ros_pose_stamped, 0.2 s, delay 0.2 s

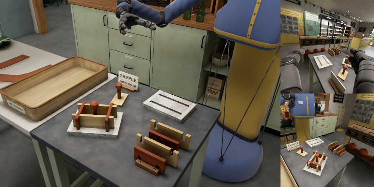R 626 -325 1092, 30 95 -6, 95 -29 7, 143, tips 0 -84 177, 15 82 179, -15 82 179. Camera 1431 639 1493, -55 -64 -54, -76 64 1
pose: {position: {x: 0.6258, y: -0.3251, z: 1.0920}, orientation: {x: -0.571, y: -0.450, z: -0.566, w: 0.387}}
gripper: {position: 0.1433}
thumb: {thumb_x: 0.0000, thumb_y: -0.0839, thumb_z: 0.1772}
index: {index_x: 0.0152, index_y: 0.0819, index_z: 0.1788}
middle: {middle_x: -0.0152, middle_y: 0.0819, middle_z: 0.1788}

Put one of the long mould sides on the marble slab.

pose: {position: {x: 0.6446, y: -0.2888, z: 1.0951}, orientation: {x: -0.479, y: -0.527, z: -0.599, w: 0.366}}
gripper: {position: 0.1164}
thumb: {thumb_x: 0.0000, thumb_y: -0.0721, thumb_z: 0.1770}
index: {index_x: 0.0152, index_y: 0.0650, index_z: 0.1785}
middle: {middle_x: -0.0152, middle_y: 0.0649, middle_z: 0.1785}
